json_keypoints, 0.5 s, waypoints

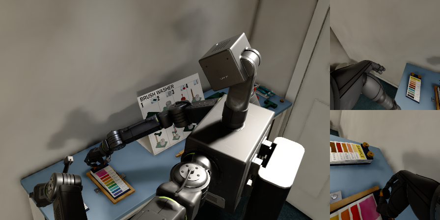R 617 -54 52, 0 0 -100, 96 26 0, 10, tips 14 23 91, 15 53 92, 5 37 53, -8 36 47, -19 35 43. L 461 303 331, 17 -56 -81, -84 -51 18, 81, tips 12 11 103, 20 -89 104, 5 -90 106, -8 -34 55, -18 -33 50. Base. Camera -125 761 1157, 37 -72 -58, -86 -51 8
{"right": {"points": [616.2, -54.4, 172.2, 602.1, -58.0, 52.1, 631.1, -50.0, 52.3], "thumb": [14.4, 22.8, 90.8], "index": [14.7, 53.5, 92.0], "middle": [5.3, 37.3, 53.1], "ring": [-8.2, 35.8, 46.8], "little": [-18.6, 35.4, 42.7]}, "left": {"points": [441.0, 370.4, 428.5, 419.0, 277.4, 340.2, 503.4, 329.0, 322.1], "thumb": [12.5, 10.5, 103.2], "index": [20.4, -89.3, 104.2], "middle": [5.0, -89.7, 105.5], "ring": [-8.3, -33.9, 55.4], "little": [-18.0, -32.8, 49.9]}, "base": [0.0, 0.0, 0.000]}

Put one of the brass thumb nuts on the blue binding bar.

{"right": {"points": [616.6, -54.5, 161.6, 607.4, -56.8, 41.6, 626.7, -51.5, 41.7], "thumb": [14.4, 27.1, 89.2], "index": [15.9, 46.6, 89.4], "middle": [5.3, 36.9, 53.7], "ring": [-8.2, 35.9, 46.5], "little": [-18.3, 35.5, 42.8]}, "left": {"points": [441.0, 370.4, 428.6, 419.0, 277.4, 340.3, 503.3, 329.1, 322.1], "thumb": [12.4, 9.7, 102.8], "index": [20.4, -89.4, 104.5], "middle": [4.9, -89.9, 105.5], "ring": [-8.4, -34.1, 55.5], "little": [-17.8, -32.8, 49.9]}, "base": [-0.1, -0.1, 0.000]}
